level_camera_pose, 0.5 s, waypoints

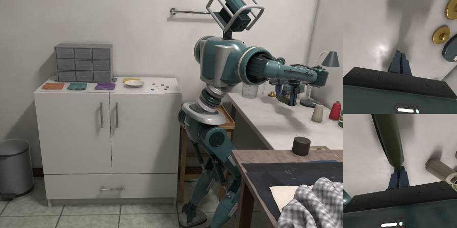R 743 569 1768, 11 99 1, 99 -11 13, 5. L 718 568 1960, 12 99 1, 98 -12 13, 4. Base. Camera 1416, 1 35 94, 100 -4 0
R686642692511599501599489513005 L680642740512599501598488513004 B500500500

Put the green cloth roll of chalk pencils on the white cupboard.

R679614681510599504591490541004 L659613726510599505591489541003
